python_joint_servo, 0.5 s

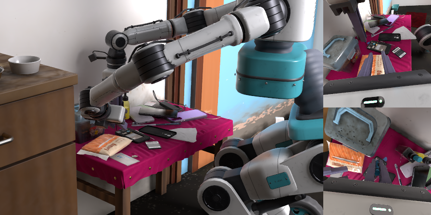R joints 68 3 -78 49 67 -83 -132, 561 -37 78, 0 0 -100, -5 -100 0, 12. L joints 67 37 -103 66 -27 47 -104, 509 76 80, -1 -82 -57, -100 1 0, 30. Torso joints 88. Base. Camera -95 1618 706, 27 -91 -32, -96 -29 2
right.servo_j([1.185, 0.051, -1.368, 0.862, 1.164, -1.450, -2.298])
right.gripper.move(0.012)
left.servo_j([1.174, 0.641, -1.805, 1.148, -0.468, 0.828, -1.811])
left.gripper.move(0.030)
torso.move(0.088)
base.move(0.000, 0.000, 0.000)

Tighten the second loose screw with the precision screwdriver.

right.servo_j([1.188, 0.046, -1.372, 0.866, 1.158, -1.455, -2.289])
right.gripper.move(0.000)
